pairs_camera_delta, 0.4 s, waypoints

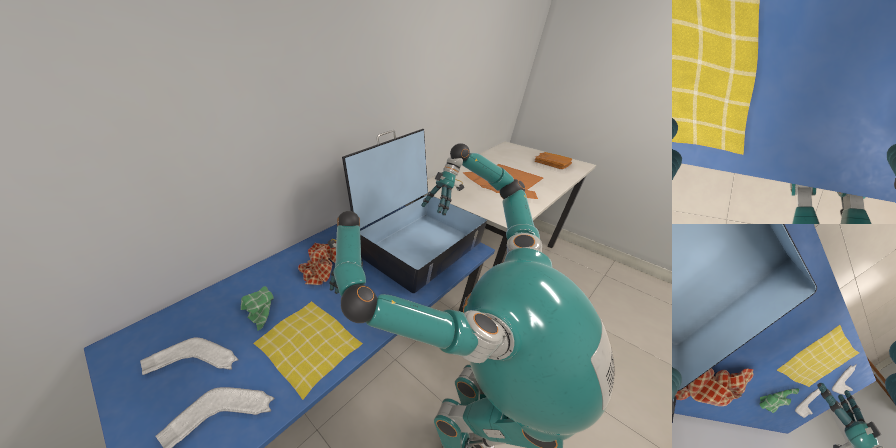R 391 -69 1297, -41 90 13, 21 24 -95, 126, tips 0 -75 146, 12 74 147, -12 74 147. L 43 188 1152, 1 83 56, 65 -43 63, 126, tips 0 75 145, 12 -74 147, -12 -74 147. Base. Camera 1011, -1 -83 -56

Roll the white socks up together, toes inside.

R: position x=-68 y=+62 z=-49 rotation rx=+12.0 ry=-20.4 rz=-10.7 | L: position x=+0 y=+1 z=+0
